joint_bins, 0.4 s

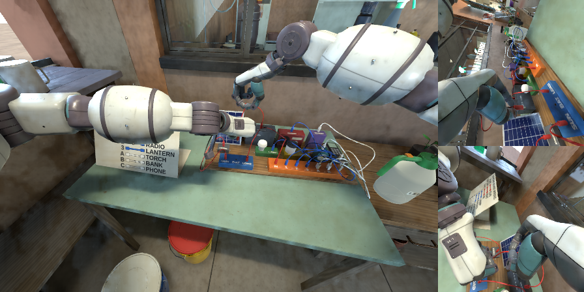R joints 118 37 -77 95 90 -65 1, 785 -12 296, 0 0 -100, 54 84 0, 0, tips 24 48 134, 28 64 136, 9 56 80. L joints 119 44 -98 119 33 -43 10, 756 3 198, 71 9 -69, -20 98 -8, 0, tips 22 -44 153, 24 -71 155, 9 -54 93. Torso joints 407. Base. Camera 230 12 586, 75 10 -66, 14 -99 0

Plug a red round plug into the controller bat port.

128 128 128 128 128 128 128 0 128 128 128 128 128 128 128 128 128 128 128 128 128 128 128 128 0 128 125 127 128 133 127 128 128 127 128 128 128 128
